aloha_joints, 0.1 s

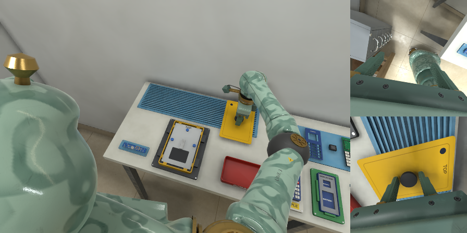R joints 78 36 -76 52 106 -99 -34, 605 -355 31, -1 0 -100, 98 -18 -1, 46. L joints 98 73 -97 125 118 -102 84, 388 323 132, 0 0 -100, 0 -100 0, 110. Torso joints 314. Base. Camera 64 -167 751, 58 9 -81, 14 -99 -1
[1.712, 1.272, -1.689, 2.181, 2.057, -1.779, 1.465, 1.00, 1.360, 0.628, -1.318, 0.911, 1.857, -1.736, -0.595, 0.42, 0.314, 0.000, 0.000, 0.000]

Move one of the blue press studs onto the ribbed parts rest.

[1.712, 1.273, -1.689, 2.181, 2.057, -1.779, 1.465, 1.00, 1.366, 0.636, -1.318, 0.928, 1.865, -1.748, -0.581, 0.42, 0.314, 0.000, 0.000, 0.000]
